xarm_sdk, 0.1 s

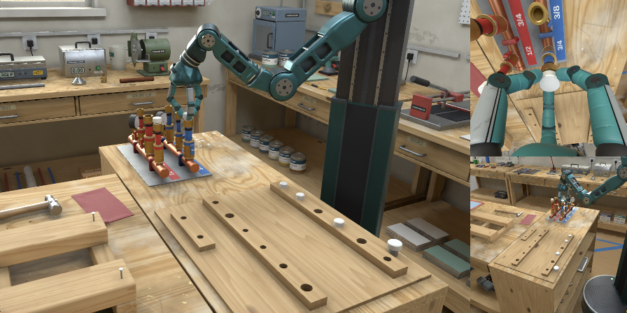R 412 -413 197, -1 2 -100, -32 95 3, 25, tips 0 -18 151, 18 10 151, -20 11 151. Base. Camera 1510 380 594, -81 -46 -37, -50 87 3
arm.set_servo_cartesian([411.5, -412.6, 197.2, 178.5, 0.0, -161.3])
arm.set_gripper_position(142)
arm.move_thumb(0.0, -18.3, 151.1)
arm.move_index(17.8, 10.3, 151.4)
arm.move_middle(-19.9, 11.5, 151.2)
base.move(0.0, 0.0, 0.0)

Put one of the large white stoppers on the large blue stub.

arm.set_servo_cartesian([411.6, -412.6, 183.1, 178.6, 0.1, -161.3])
arm.set_gripper_position(136)
arm.move_thumb(0.0, 11.7, 132.0)
arm.move_index(-24.1, -9.7, 116.4)
arm.move_middle(22.1, -9.5, 117.2)
